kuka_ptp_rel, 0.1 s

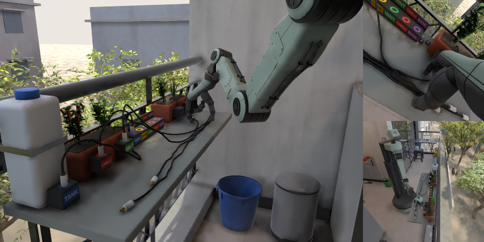R joints 34 39 78 22 -103 -52, 636 -293 30, -19 -9 -98, 88 43 -21, 49, tips 20 10 149, 20 102 150, 8 53 90, -13 48 80. Torso joints 536. Base. Camera -155 613 371, 68 -68 -28, -70 -71 0

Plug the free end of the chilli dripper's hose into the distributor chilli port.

PTP_REL {A1 0.16, A2 1.20, A3 -2.36, A4 0.04, A5 1.32, A6 -0.52}
